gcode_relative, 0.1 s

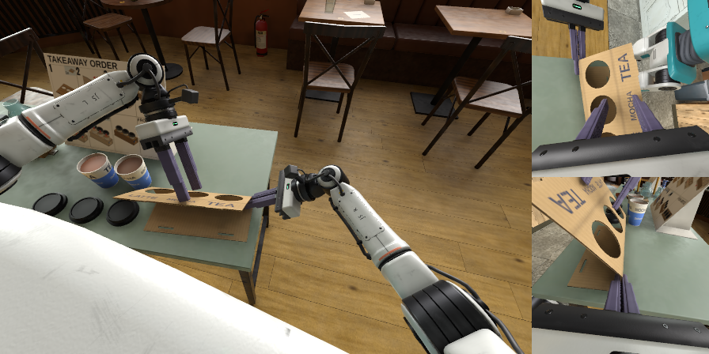R 434 213 19, -22 80 -56, 97 26 0, 2. L 347 310 146, -40 -43 -81, -83 -21 52, 55. Base. Head 23 52. Camera 139 29 576, 57 24 -78, 39 -92 0

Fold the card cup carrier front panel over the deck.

T1 G91 G1 X0.0 Y0.0 Z0.0 A0.0 B0.0 C0.0 S0.0
T2 G91 G1 X-7.7 Y-2.2 Z-11.4 A-0.2 B4.0 C-0.5 S50.0
